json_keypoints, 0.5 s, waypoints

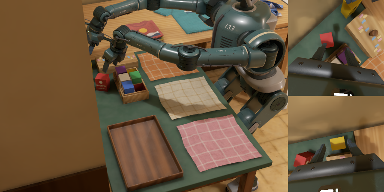R 702 -266 111, 47 0 -88, 2 -100 1, 69. L 616 -102 115, 26 -31 -92, -80 -60 -2, 60. Base. Camera 834 1271 1062, -20 -75 -63, -96 29 -3
{"right": {"points": [645.5, -266.0, 216.4, 700.9, -221.2, 110.1, 703.1, -309.9, 110.9]}, "left": {"points": [585.4, -64.9, 225.1, 584.2, -126.0, 114.3, 648.4, -78.0, 116.2]}, "base": [0.0, 0.0, 0.000]}

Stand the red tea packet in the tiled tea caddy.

{"right": {"points": [645.5, -265.9, 216.5, 700.9, -221.1, 110.2, 703.1, -309.7, 111.0]}, "left": {"points": [606.2, -70.7, 214.7, 634.4, -132.2, 107.8, 674.0, -62.4, 108.2]}, "base": [-0.2, 0.1, 0.000]}
